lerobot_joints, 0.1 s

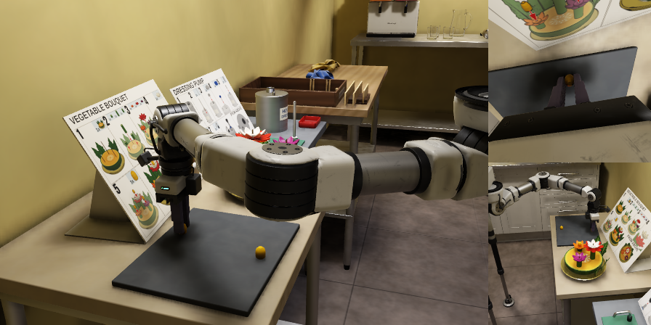R joints -53 94 90 91 86 89 132, 792 71 33, 1 -2 -100, 17 -98 2, 17. Torso joints 572. Base. Camera 255 797 494, 44 -83 -34, -89 -46 -2
{"j1.pos": -53.0, "j2.pos": 93.8, "j3.pos": 90.3, "j4.pos": 90.6, "j5.pos": 85.6, "j6.pos": 88.9, "j7.pos": 132.4, "grip.pos": 16, "t1.pos": 572.2, "forward.pos": 0.0, "left.pos": 0.0, "turn_left.pos": 0.0}

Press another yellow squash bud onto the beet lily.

{"j1.pos": -53.0, "j2.pos": 94.2, "j3.pos": 90.0, "j4.pos": 90.7, "j5.pos": 85.3, "j6.pos": 89.1, "j7.pos": 132.3, "grip.pos": 0, "t1.pos": 572.3, "forward.pos": 0.0, "left.pos": 0.1, "turn_left.pos": 0.0}
